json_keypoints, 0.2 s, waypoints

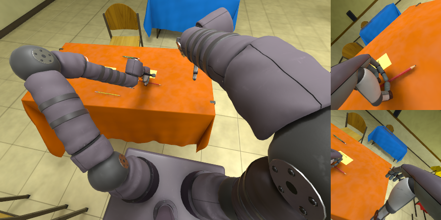R 532 -27 277, 0 0 -100, 100 0 0, 114, tips 15 -24 137, 21 109 141, 4 109 141, -13 110 136, -28 111 118. L 630 251 10, 0 0 -100, -100 -1 0, 0, tips 17 -31 121, 18 -47 123, 7 -36 71, -9 -34 62, -22 -33 56. Camera 39 15 696, 51 10 -86, 19 -98 0
{"right": {"points": [532.2, -26.9, 396.9, 465.0, -27.1, 276.9, 599.2, -27.1, 276.8], "thumb": [15.1, -24.4, 137.4], "index": [21.0, 109.2, 140.6], "middle": [3.9, 109.5, 140.5], "ring": [-12.5, 110.0, 135.9], "little": [-28.1, 111.1, 118.1]}, "left": {"points": [630.5, 251.3, 130.3, 620.1, 251.1, 10.3, 640.1, 251.4, 10.2], "thumb": [16.5, -31.0, 121.2], "index": [17.6, -47.4, 122.6], "middle": [6.9, -35.6, 70.8], "ring": [-8.9, -34.0, 62.3], "little": [-22.2, -33.3, 56.2]}}

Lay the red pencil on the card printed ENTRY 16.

{"right": {"points": [532.1, -27.1, 396.8, 465.0, -27.2, 276.8, 599.2, -27.3, 276.8]}, "left": {"points": [630.6, 250.8, 147.1, 620.1, 250.7, 27.2, 640.2, 251.0, 27.1], "thumb": [16.5, -36.0, 119.2], "index": [18.6, -39.4, 118.6], "middle": [6.9, -36.6, 68.8], "ring": [-8.9, -34.5, 60.7], "little": [-22.2, -34.3, 54.2]}}
